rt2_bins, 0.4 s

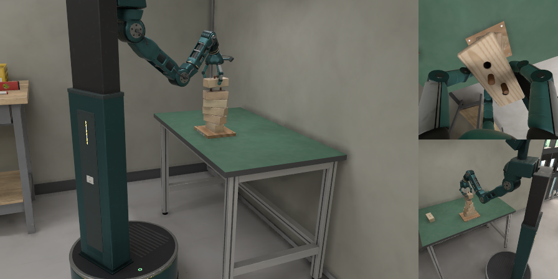R 587 -94 288, -1 -2 -100, -99 -15 1, 60, tips 0 -33 150, 43 25 153, -28 16 150. Base. Camera -1080 -1298 598, 77 57 -30, 60 -80 3

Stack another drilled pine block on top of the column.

0 128 128 123 127 128 129 177 128 128 128 128 128 128 128 128 128 128 128 128
